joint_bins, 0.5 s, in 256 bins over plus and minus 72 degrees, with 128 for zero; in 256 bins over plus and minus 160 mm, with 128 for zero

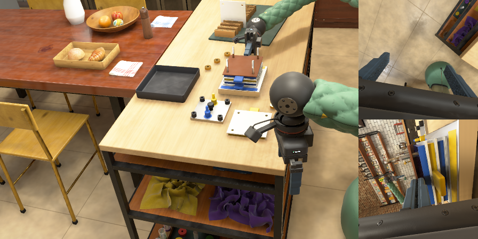R joints 76 81 -85 119 -9 32 -2, 674 -301 93, 34 93 -12, -4 -12 -99, 3. L joints 142 69 -126 98 109 -100 25, 692 558 262, 0 0 -100, 0 -100 0, 110. Torso joints 460. Base. Camera 859 1207 927, 8 -80 -60, -99 0 -13

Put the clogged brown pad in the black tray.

123 128 132 128 140 129 117 1 128 128 128 128 128 128 128 255 128 128 128 128
